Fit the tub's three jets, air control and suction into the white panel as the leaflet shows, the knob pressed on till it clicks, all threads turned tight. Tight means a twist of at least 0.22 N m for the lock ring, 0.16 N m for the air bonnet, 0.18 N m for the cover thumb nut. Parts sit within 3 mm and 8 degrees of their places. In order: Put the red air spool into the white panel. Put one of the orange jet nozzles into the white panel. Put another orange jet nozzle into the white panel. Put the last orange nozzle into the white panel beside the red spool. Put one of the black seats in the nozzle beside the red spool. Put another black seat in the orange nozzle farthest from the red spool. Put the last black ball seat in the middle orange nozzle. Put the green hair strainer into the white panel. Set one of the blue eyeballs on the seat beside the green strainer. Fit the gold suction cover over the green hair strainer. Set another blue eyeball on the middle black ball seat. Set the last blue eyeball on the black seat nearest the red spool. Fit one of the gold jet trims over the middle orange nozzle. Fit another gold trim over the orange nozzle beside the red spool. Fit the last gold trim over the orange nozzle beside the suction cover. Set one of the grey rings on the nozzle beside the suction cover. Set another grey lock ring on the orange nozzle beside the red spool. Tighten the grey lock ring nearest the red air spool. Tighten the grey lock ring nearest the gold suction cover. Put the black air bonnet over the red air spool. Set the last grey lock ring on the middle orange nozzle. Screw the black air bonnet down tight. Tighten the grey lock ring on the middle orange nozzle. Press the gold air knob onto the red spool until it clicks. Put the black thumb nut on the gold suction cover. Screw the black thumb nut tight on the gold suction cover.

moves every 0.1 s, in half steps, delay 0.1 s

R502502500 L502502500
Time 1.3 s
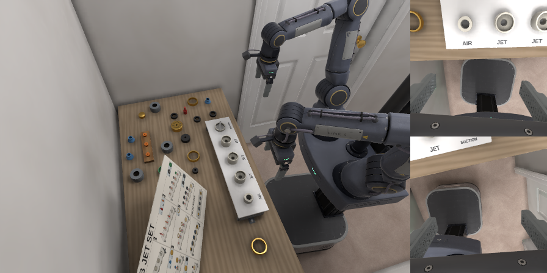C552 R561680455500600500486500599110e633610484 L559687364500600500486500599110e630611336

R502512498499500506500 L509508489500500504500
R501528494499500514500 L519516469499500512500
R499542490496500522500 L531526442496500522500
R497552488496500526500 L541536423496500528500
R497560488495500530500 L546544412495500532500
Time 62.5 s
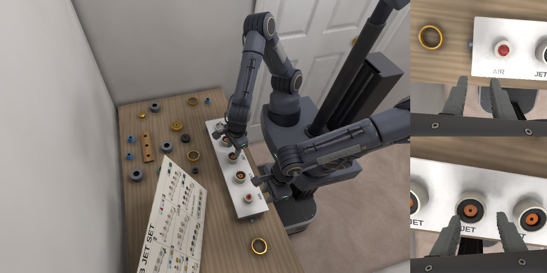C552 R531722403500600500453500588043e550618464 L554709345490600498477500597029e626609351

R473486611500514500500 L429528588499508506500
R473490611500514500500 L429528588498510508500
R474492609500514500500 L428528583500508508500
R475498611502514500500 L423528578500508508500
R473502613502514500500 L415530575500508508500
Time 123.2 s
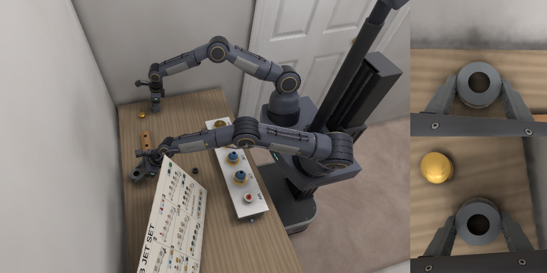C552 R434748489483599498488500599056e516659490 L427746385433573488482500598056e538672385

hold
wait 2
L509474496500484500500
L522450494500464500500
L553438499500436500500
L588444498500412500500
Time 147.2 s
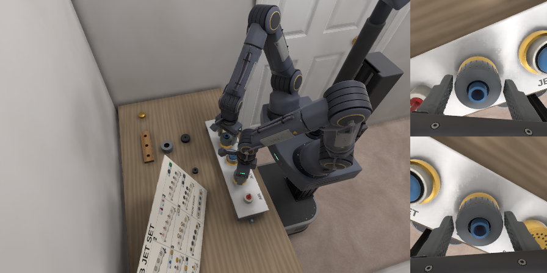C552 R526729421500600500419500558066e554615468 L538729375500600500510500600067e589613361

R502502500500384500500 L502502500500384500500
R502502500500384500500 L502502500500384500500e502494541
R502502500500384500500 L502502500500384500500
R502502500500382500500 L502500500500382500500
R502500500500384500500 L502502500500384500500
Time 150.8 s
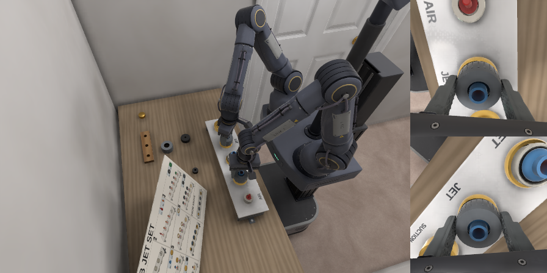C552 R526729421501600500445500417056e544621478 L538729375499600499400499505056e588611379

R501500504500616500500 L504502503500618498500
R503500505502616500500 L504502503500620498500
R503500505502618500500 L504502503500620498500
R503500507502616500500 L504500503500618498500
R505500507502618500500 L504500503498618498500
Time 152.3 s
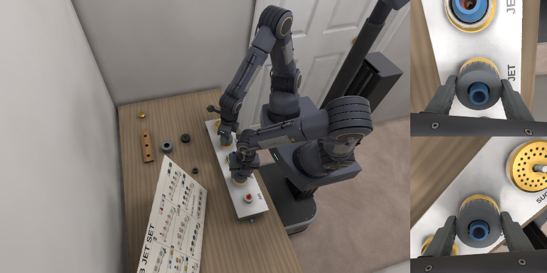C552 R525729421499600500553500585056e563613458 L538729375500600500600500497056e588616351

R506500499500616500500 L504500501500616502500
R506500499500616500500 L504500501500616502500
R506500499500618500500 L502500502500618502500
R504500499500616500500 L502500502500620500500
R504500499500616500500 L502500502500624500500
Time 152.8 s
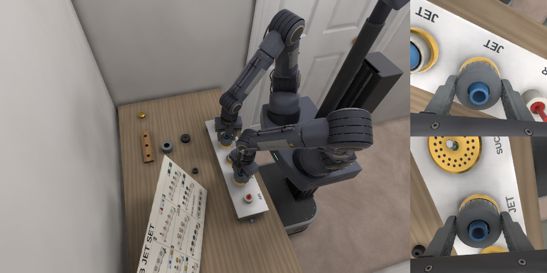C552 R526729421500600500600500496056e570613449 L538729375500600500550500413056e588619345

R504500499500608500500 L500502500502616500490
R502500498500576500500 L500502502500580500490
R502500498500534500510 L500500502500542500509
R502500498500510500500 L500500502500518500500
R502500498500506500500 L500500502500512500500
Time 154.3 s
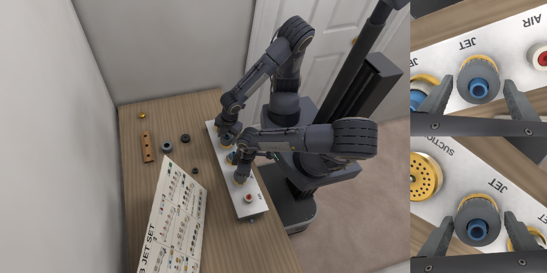C552 R526729421500600500582500442066e575614443 L538726375500600500484500401066e590619341

R502502500498384500500 L544462483501402496500
R502502500498382500500 L556472477503398496500
R502502502500384500500 L559480473502400498500
R502500502500384500500 L557482469500398498500
R502500500500384500500 L553486462500400498500
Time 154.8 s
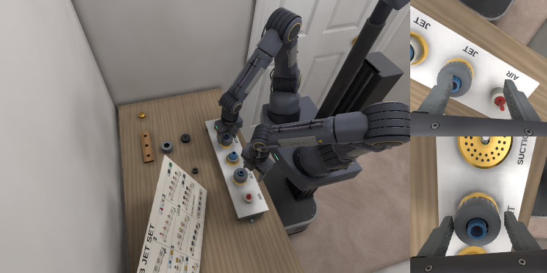C552 R526729421500600500586500551066e567612454 L549716370502600502572500430066e608612346

R500502500500384500500 L548488457502398498500
R500502500500382500500 L545488450502398498500
R502500502500382500500 L541488447502398498500
R502502502500382500500 L538490444502398500500
R502502502500386500500 L534490444502400500500
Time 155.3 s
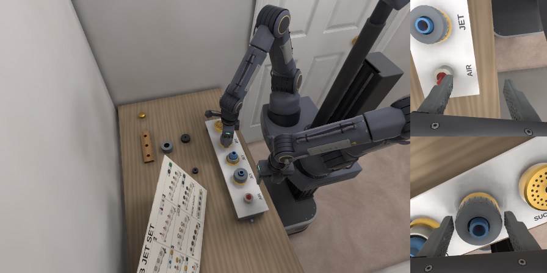C552 R526729421500600500499500600066e559613462 L561712358499600505599500514066e626610350

R502502500500384500500 L530492441502400500500
R502500500500382500500 L529492439502398500500
R502502502500382500500 L529492439500398500500
R502502502500386500500 L528490440500400502500
R502502502500384500500 L529490439500398502500
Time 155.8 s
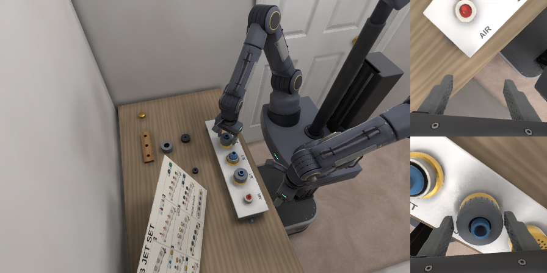C552 R526729421500600500413500550066e553616469 L569709343494600504550499587066e637609356

R502502500500384500500 L528492440500402502500
R502502500500382500500 L526494444500422500500
R502502502500382500500 L521496455500448500500
R502502502500382500500 L513496476498474500500
R502502502500384500500 L507498493
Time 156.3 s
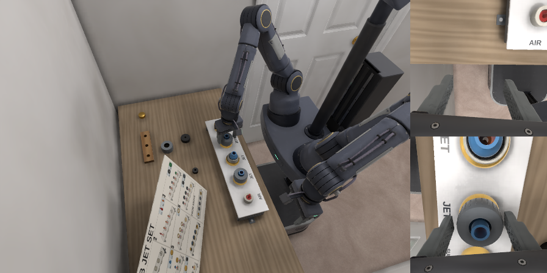C552 R526729421500600500413500450066e547619476 L575707328492600499478499598066e639609360

R502502500500384500500
R502502500500384500500
R502502500500382500500
R500500502500382500500
R502502502500382500500
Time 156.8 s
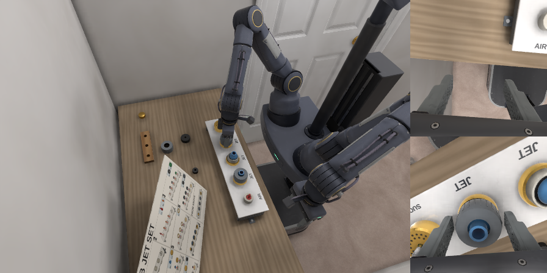C552 R526729421500600500499500400066e541623481 L576707327492600498474500597066e640609361

R502502502500384500500
R502502500500382500500
R502502500500390500460
R502502500498424500460
R502502502500464500460
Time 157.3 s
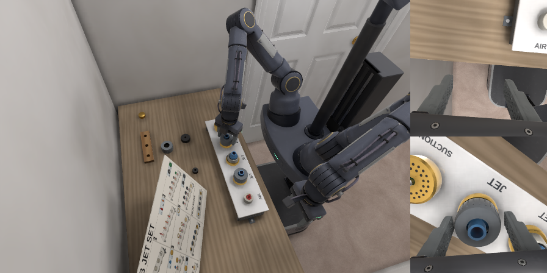C552 R526729421500600500585500447066e536629486 L576707327492600498475500597066e640609361

R502502500500490500500 L502502500
R504502501500498500460
R504502501500500500490
R504502501500500500490
R504502501500500500490
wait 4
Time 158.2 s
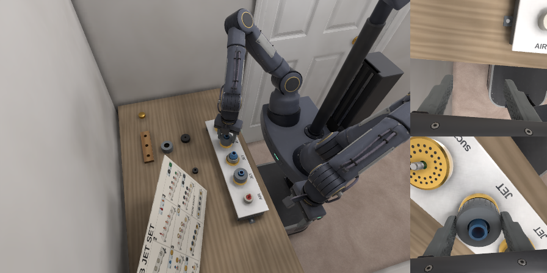C552 R526729421500600500593500462056e535630487 L576707327492600498475500597066e640609361

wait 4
R504502501500548500500
R504502501500594500500
R504502501500618500500
R502502500500616500500
R502502500500616500500
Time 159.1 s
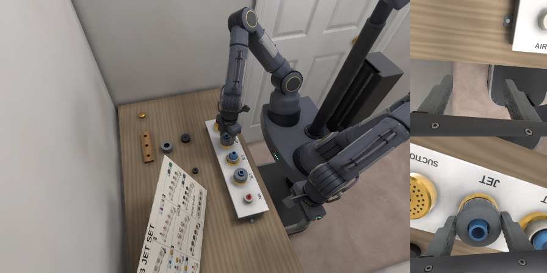C552 R526729421500600500553500415056e538627485 L576707327492600498475500597066e640609361

R502502500500618500500
R502502500500620500500
R502502502500616500500
R502502502500618500500
R502502502500616500500
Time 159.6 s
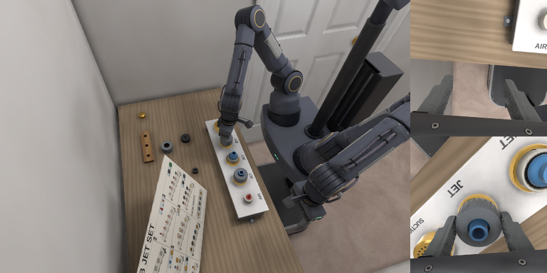C552 R526729421500600500453500412056e543622479 L576707327492600498475500597066e640609361

R504502503500616500500
R504502503500618500500
R503502505500618500500
R503502505500616500500
R503502505500616500500
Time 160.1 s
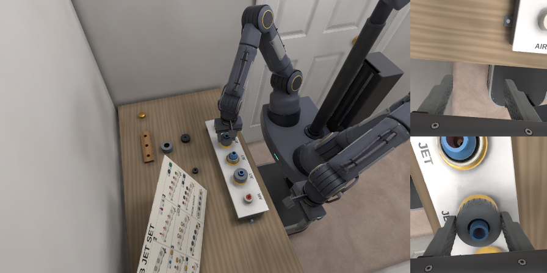C552 R526729421500600500400500495056e549618473 L576707327492600498475500597066e640609361

R505502505500616500500
R505502505500616500500
R505502503500616500500
R505502503500618500500
R505502503500618500500
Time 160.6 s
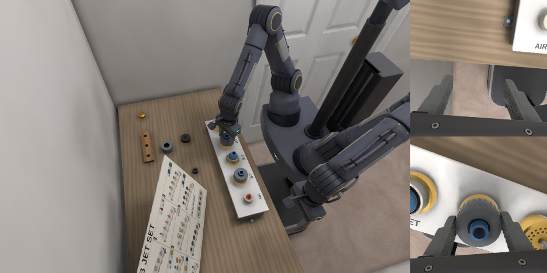C552 R526729421500600500445500584056e555615467 L576707327492600498475500597066e640609361

R505502503500616500500
R505502503500618500500
R506502501500616498500
R506502501500616498500
R506502501500616500500
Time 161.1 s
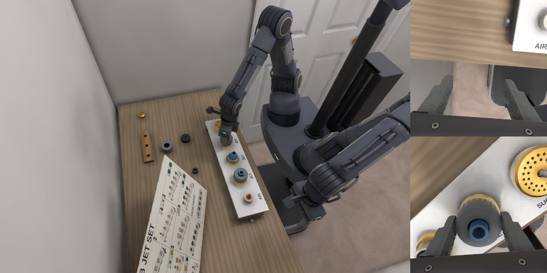C552 R525729421500600500545500589056e561613459 L576707327492600498475500597066e640609361

R506502501500616500500
R506502501500616500500
R506502501500616500500
R506502501500616500500
R504502499500618500500
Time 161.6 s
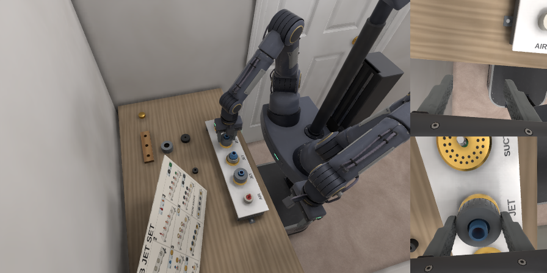C552 R526729421500600500600500508056e569613450 L576707327492600498475500597066e640609361

R504502501500620500500
R504502499498614500490
R505502503500582500490
R505502503500540500510
R505502503500518500500
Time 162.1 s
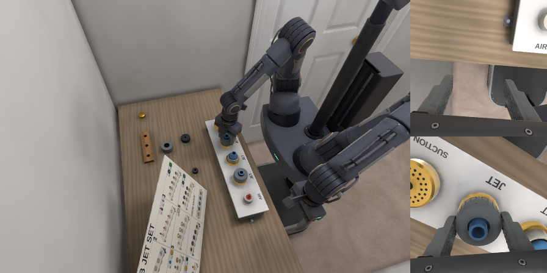C552 R526729421500600500573500432056e576615441 L576707327492600498475500597066e640609361

R504502501500512500500
hold
hold
R502502502500502500500
hold
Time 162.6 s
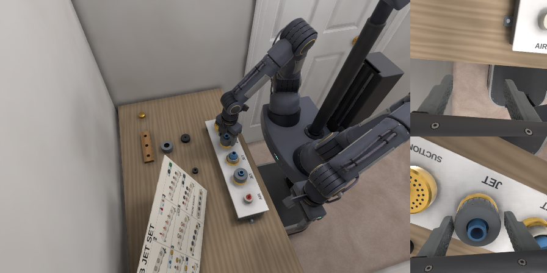C552 R526729421500600500569500427066e577615440 L576707327492600498475500597066e640609361

hold
hold
R502484502500462500500
R502466502500422500497
R497456504500398500500
R493458505500392500500
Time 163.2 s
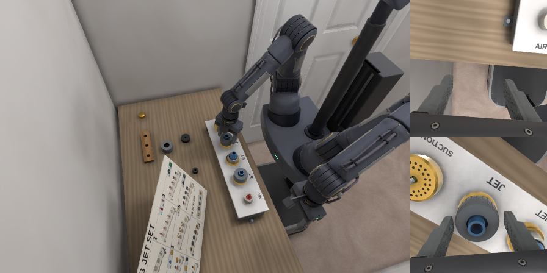C552 R526726421500600500585500447066e577613444 L576707327492600498475500597066e640609361

R480468508500392500500
R467482514500392500500
R458498518500392500500
R458508518500392500500
R458516516500390500500
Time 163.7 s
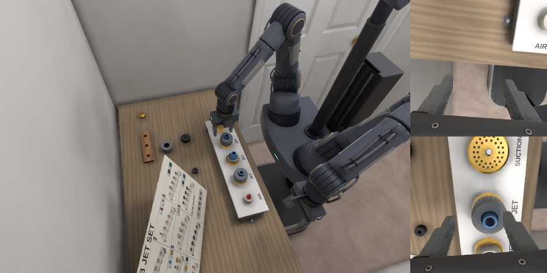C552 R520719423500600500592500540063e569611457 L576707327492600498475500597066e640609361

R458518516500390500500
R458522516500390500500
R460522516500392500500
R462524517500390500500
R460522516500390500500
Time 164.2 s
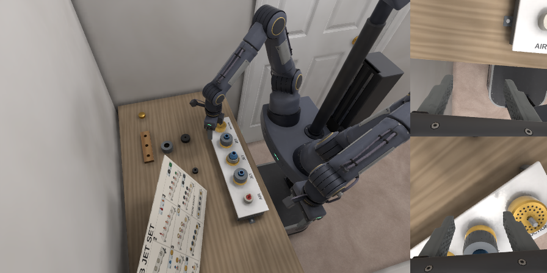C552 R509723427500600500519500598063e556615463 L576707327492600498475500597066e640609361

R460524514500390500500
R458526516500400500500
R445534521500430500500
R429540526500468502500
R416550530500490502500
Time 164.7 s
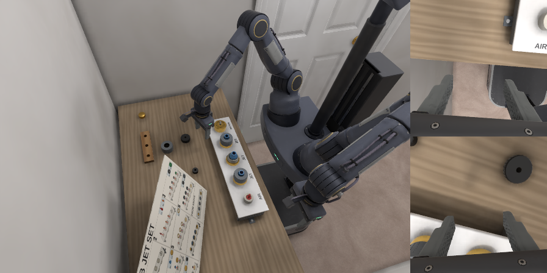C552 R497730431501600501437500578063e543622469 L576707327492600498475500597066e640609361

R412554531
R429552526
R454542517
R480524508
R493510503
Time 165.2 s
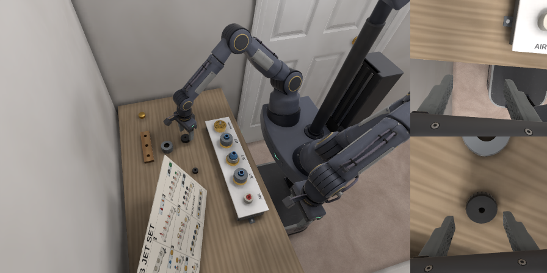C552 R478742437500600501434500575063e530634468 L576707327492600498475500597066e640609361

hold
hold
R502508500
R502518500
R504530501
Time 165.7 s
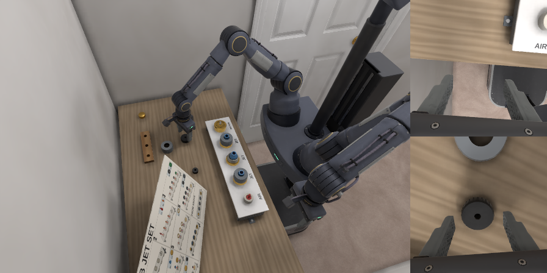C552 R477744437500600500434499575063e529635468 L576707327492600498475500597066e640609361

R502534500498500500460
R502526500498500500460
R502512500500500500460
hold
hold
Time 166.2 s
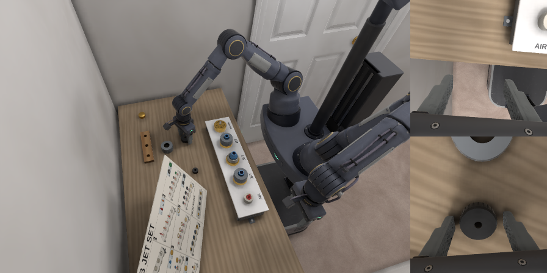C552 R478749437500600500434500575063e527639467 L576707327492600498475500597066e640609361

R500500500500500500460
R500500500500500500490
R502500500500500500490
R502500502500500500490
hold
hold
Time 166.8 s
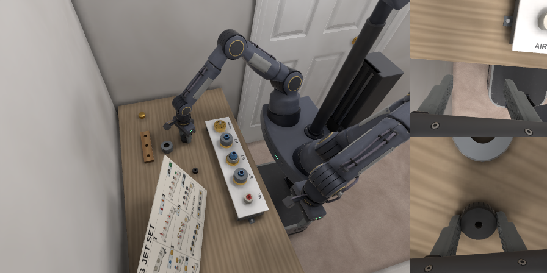C552 R477749437500600500434500575045e527639467 L576707327492600498475500597066e640609361

R502502500
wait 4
R507480495
R515456485
R533440460500504500500
R551442439500506500500
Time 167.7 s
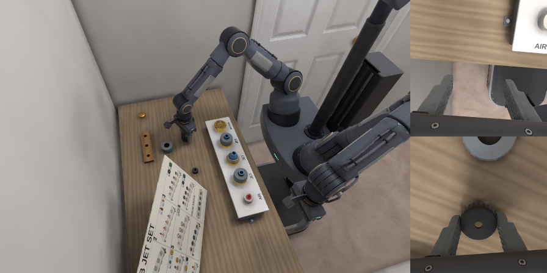C552 R479744435500600500434500575045e529636467 L576707327492600498475500597066e640609361

R563444423500506500500
R565448421500506500500
R565448419500506500500
R565450419500506500500
R565454419
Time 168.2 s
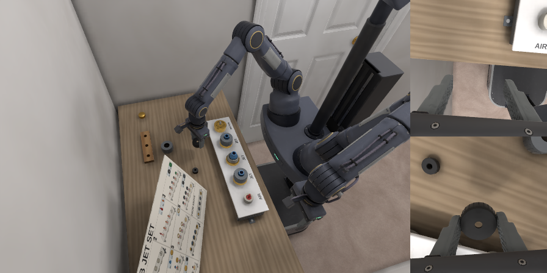C552 R493731417500600501438499579045e540626459 L576707327492600498475500597066e640609361

R568458416498506498500
R568464416498506498500
R568470416500506500500
R571476414500506500500
R571482412500506500500
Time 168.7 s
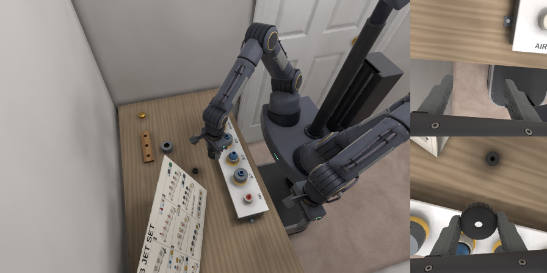C552 R512719393500600501443500582045e550622450 L576707327492600498475500597066e640609361

R571488412500504500500
R574494409500504500500
R573500411498506500500
R573504411498506500500
R573508413498506500500
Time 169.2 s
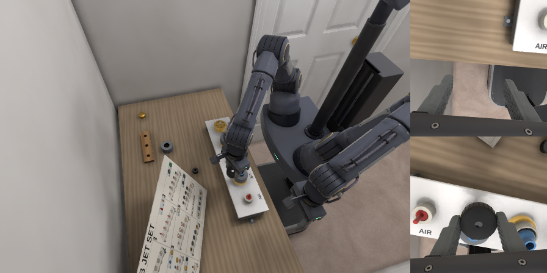C552 R529717372500600501446499584045e558624436 L576707327492600498475500597066e640609361

R571510414500506500500
R554514436
R537518459
R518514481
hold
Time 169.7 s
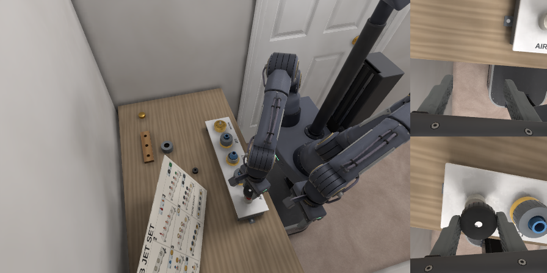C552 R544720353500600501450499586045e565631422 L576707327492600498475500597066e640609361

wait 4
R499500504
hold
hold
hold
R502504502
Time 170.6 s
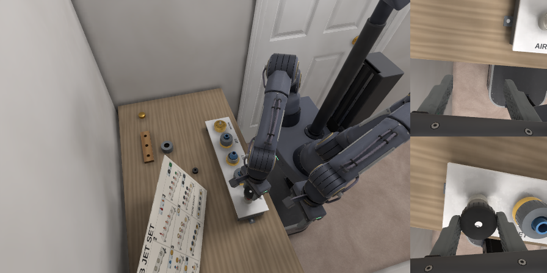C552 R544720352500600501450500586045e565632421 L576707327492600498475500597066e640609361

R504510503498502502500
R504522503
R502532502
R500530502
R502524502
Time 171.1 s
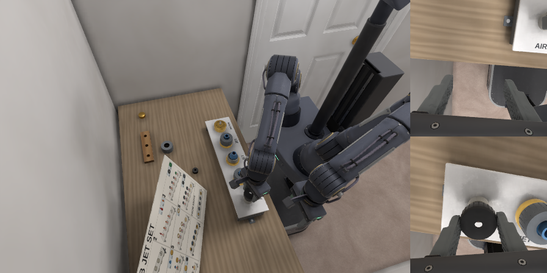C552 R544725352500600500450500587045e565633420 L576707327492600498475500597066e640609361

R502520502
R502524502
R502520502
R502514502500500500511
hold
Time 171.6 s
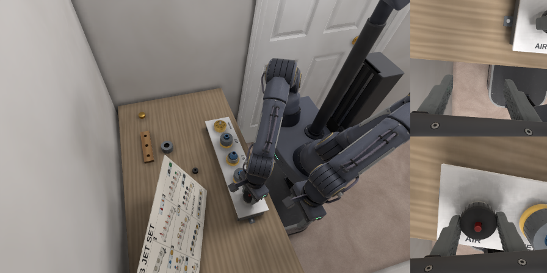C552 R544730352500600500450500587045e564635419 L576707327492600498475500597066e640609361

R502504502
hold
hold
hold
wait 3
Le496496509
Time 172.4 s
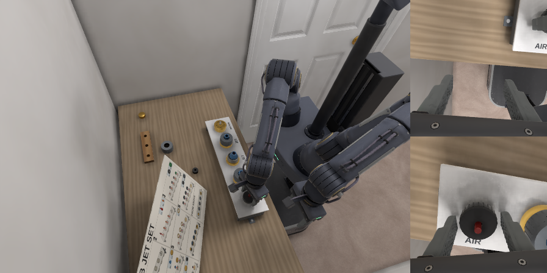C552 R544731352500600500450500587056e564635418 L576707327492600498475500597066e640609361

Le491494516
Le488494520
Le488494518
Le486494518
Le486494518
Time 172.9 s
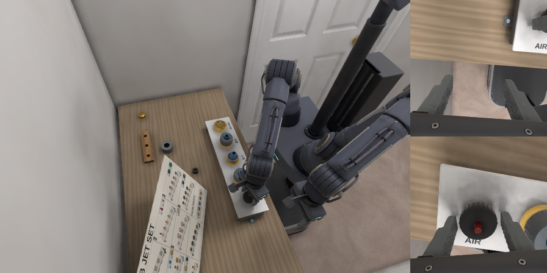C552 R544731352500600500450500587056e564635418 L576707327492600498475500597066e637608364

Le486494518
Le486494520
Le483494521
Le481494521
Le481494523
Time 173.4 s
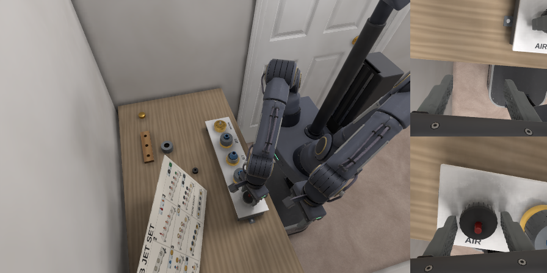C552 R544731352500600500450500587056e564635418 L576707327492600498475500597066e633606368

R502490502500500500517 L498502510500482500497
R501468504 L495506524500448500500
R492450511500498500500 L493508535502418498500e488496528
R472448527500496500500 L494510542502402498500e479496534
R446460544500496500500 L491512543502396498500e474496538
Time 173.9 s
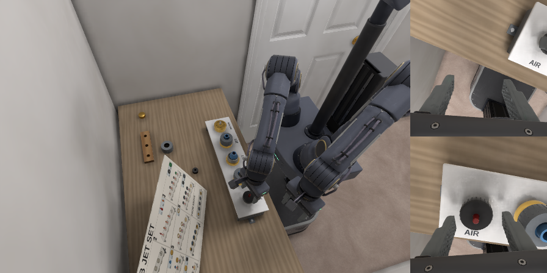C552 R543723353500600500449500586067e564633421 L575708331494600496438500578063e629605373

R428484561500494500500 L491512543502396498500e469498543
R419504569500494500500 L493512544504396499500e463500552
R414516572500494500500 L491510543504394501500e457502561
R414518572500494500500 L491510545504394501500e451506570
R416520571500494500500 L489512545504396501500
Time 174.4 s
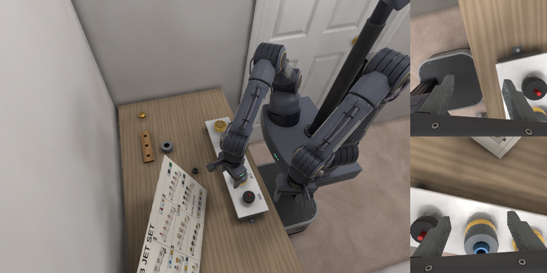C552 R523722369500600500445500584073e556629431 L572710342500600495400500496063e620605385

R417520569500494500500 L487512544504396503500
R416522571500494500500 L485512542502394502500
R416522571500494502500 L482514539502396502500
R416522571500494502500 L476516536504396503500
R414520570500494500500 L469516530503404505500
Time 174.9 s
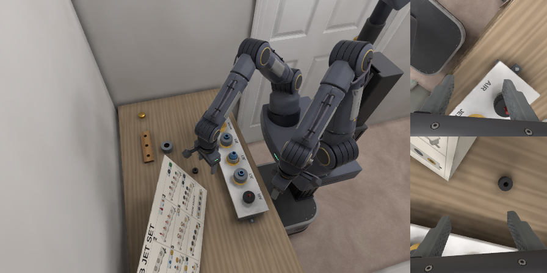C552 R502727387500600500441500581073e544631441 L568713353502600498443500418063e605610405

R414520570500494500500 L463518523501418504500
R419520569500494502500 L449522512500446502500
R416522571500494502500 L427530495500472500500
R417522567502494500500 L418536481
R417522567502494500500 L423542476e417532477
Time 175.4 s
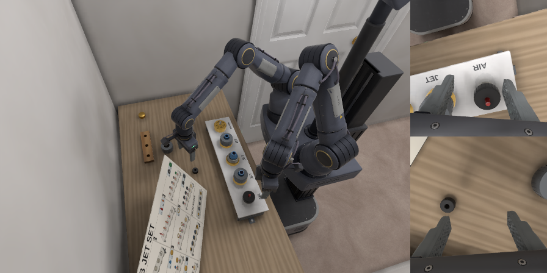C552 R479732405500600499436501577073e533637450 L554719355501600500492500400063e588619414

R419522567500494500500 L444546483e430534484
R418522571500496502500 L473550490e450526486
R428524561500496502500 L495542497e474512489
R448526544 Le491504494
R473522523500498500500
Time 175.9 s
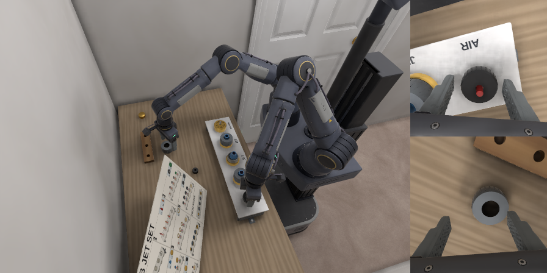C552 R459738421500600500433500574073e523648457 L544730352501600500492500400063e573626409

R490514510
L502502500
hold
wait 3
R503500496 L502502498
hold
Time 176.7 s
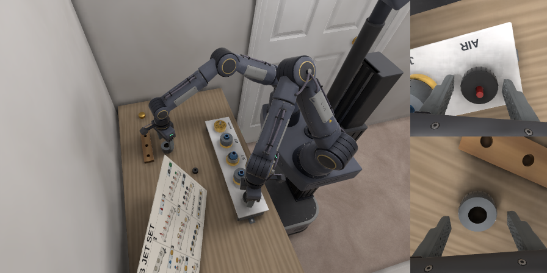C552 R456740423500600500432500574073e521652458 L544730352501600500491500400063e572626409

hold
hold
R502510500 L500500500
R502518500 L500500502500500502460
R502526500 L500502502500500502460
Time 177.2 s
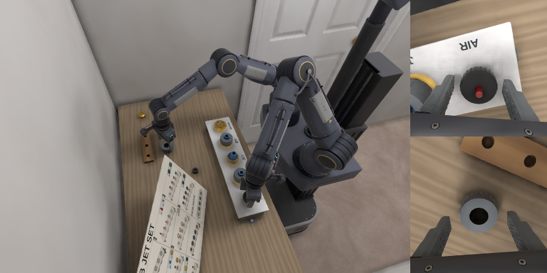C552 R456741423500600500432500574073e521652457 L544730352500600500491500400063e572626409

R502526500 L502502500500500500460
R504528501 L502502498500500500460
R504528501500500500460 L502502502502500500460
R502520500500500500460 L502502500500500500490
R502510500500500500460 L502502500500500500490
